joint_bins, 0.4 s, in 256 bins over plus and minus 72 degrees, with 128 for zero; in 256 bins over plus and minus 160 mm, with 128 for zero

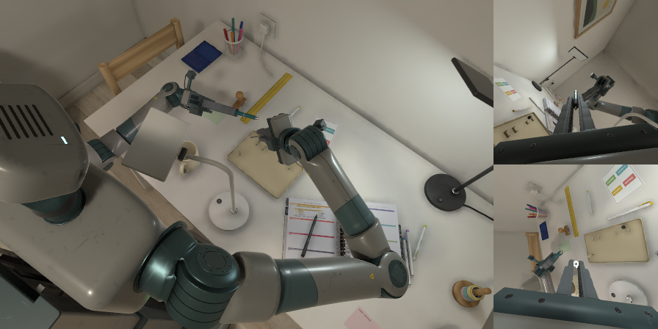R joints 46 47 -49 130 -112 71 100, 527 -102 245, 27 59 -76, -43 -63 -65, 12. L joints 16 15 -14 85 -58 72 -28, 567 33 212, 7 -96 26, -52 19 84, 12. Torso joints 753. Base. Camera 61 -329 1120, 37 22 -90, 53 -85 1

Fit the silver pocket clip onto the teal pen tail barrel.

123 121 133 117 131 121 159 16 128 128 128 128 128 128 128 0 128 128 128 128
